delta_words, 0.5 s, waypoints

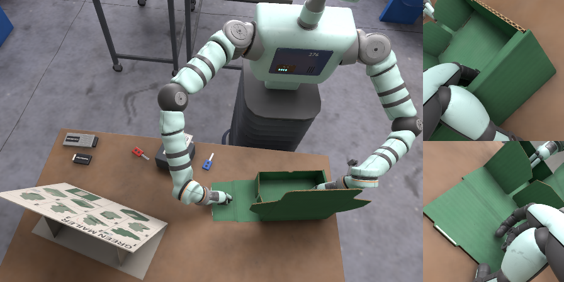R 72 1023 348, 10 99 -1, 99 -10 4, 26, tips 13 13 90, 14 65 92, 5 37 62. L 456 1001 377, 18 98 0, 98 -18 4, 67, tips 13 1 105, 17 -80 105, 3 -77 105. Base. Camera 1023, 4 86 52, 100 -4 0

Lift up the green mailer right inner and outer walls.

R right 7 tipaway 1 tipright 9 close 2t500501500i500500500m500500500 L right 1 down 9 tipright 2 close 20t500494501i500504501m500502500 B500500500
